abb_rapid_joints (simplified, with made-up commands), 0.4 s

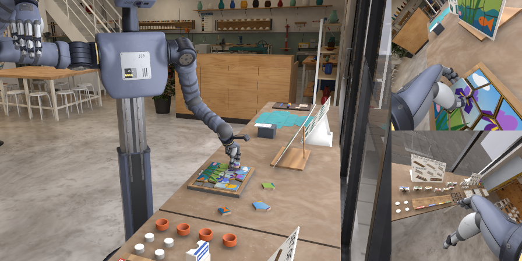R joints 109 69 -67 108 -94 98 -142, 479 -340 638, 0 0 -100, 100 0 0, 96, tips 15 -12 123, 21 106 124, 4 106 125, -13 107 122, -28 104 102. L joints -33 17 13 109 -7 -102 127, 151 455 50, 0 0 -100, 69 -72 0, 45, tips 16 -15 125, 23 -75 126, 6 -74 125, -10 -42 57, -22 -41 52. Torso joints 914. Camera 1532 -256 696, -90 33 -29, 35 94 -1
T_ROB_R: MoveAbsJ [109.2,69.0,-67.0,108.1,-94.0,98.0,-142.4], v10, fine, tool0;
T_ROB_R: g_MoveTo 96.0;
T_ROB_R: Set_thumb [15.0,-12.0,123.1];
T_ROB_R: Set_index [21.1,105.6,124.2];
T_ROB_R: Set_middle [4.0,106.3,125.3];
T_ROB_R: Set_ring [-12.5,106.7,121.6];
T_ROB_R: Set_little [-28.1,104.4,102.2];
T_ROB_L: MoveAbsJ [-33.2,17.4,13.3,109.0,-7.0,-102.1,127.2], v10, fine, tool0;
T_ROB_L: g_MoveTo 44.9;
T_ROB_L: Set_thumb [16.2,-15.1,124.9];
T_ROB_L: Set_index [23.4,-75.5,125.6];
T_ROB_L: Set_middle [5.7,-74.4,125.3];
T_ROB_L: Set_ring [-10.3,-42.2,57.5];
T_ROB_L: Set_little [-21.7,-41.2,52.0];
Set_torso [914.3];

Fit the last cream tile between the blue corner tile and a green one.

T_ROB_L: MoveAbsJ [-35.1,16.8,16.8,108.7,-2.3,-96.7,125.5], v40, fine, tool0;
T_ROB_L: g_MoveTo 30.0;
T_ROB_L: Set_thumb [16.1,-22.1,123.8];
T_ROB_L: Set_index [23.0,-71.6,125.1];
T_ROB_L: Set_middle [5.5,-70.9,124.4];
T_ROB_L: Set_ring [-10.4,-42.4,57.5];
T_ROB_L: Set_little [-21.2,-40.8,52.2];
